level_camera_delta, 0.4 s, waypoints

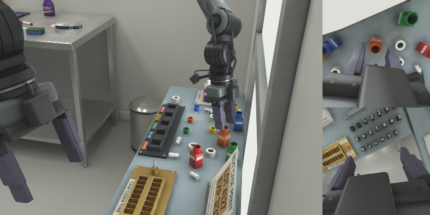R -160 314 398, 30 94 -17, -49 0 -87, 94. L 193 504 879, 14 98 -14, -71 0 -71, 43. Base. Camera 586, 0 46 89, 100 -1 0

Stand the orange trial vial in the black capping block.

R500500500 L501542500500505500501 B500500500
